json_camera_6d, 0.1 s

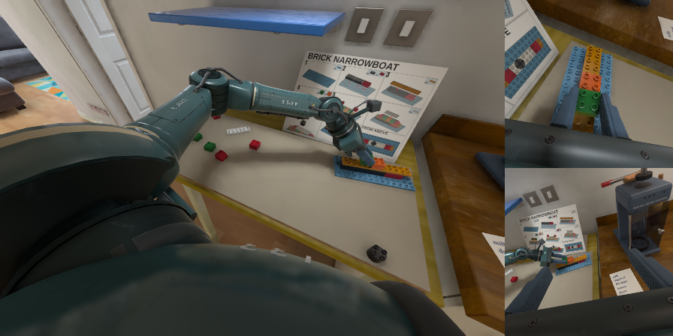R 415 40 11, 32 -38 87, 93 30 -21, 110. L 352 -34 510, 75 58 31, -27 70 -66, 30. Base. Head 41 47. Camera 423, 0 -68 -73
{"right": {"position": [0.415, 0.040, 0.011], "rotation": [0.181, -0.875, -0.448, 0.929, 0.302, -0.214], "gripper": 0.110}, "left": {"position": [0.352, -0.034, 0.510], "rotation": [0.603, -0.407, -0.686, -0.274, 0.702, -0.657], "gripper": 0.030}, "base": [0.000, 0.000, 0.000], "head": [0.719, 0.818]}

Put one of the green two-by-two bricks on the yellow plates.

{"right": {"position": [0.415, 0.040, 0.011], "rotation": [0.181, -0.875, -0.448, 0.929, 0.302, -0.214], "gripper": 0.110}, "left": {"position": [0.353, -0.032, 0.513], "rotation": [0.603, -0.407, -0.686, -0.273, 0.703, -0.657], "gripper": 0.000}, "base": [0.000, 0.000, 0.000], "head": [0.716, 0.818]}
